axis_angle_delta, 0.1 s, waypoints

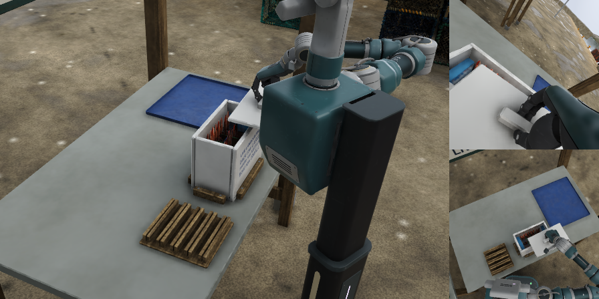R 433 -217 283, 0 0 -100, 88 48 0, 17, tips 15 32 124, 23 63 125, 6 64 125, -10 43 56, -22 42 51. Base. Camera -558 764 1063, 63 -52 -58, -61 -79 4

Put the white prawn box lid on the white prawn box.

position: 0.3 1.0 0.1; rotation: 0.02 -0.87 0.49 0.1; gripper: 0.2; thumb: 0.2 1.8 -0.6; index: -0.1 -1.1 -0.3; middle: -0.1 -0.9 -0.4; ring: 0.0 0.0 0.0; little: 0.1 -0.1 0.1
base: 0.0 0.0 0.0
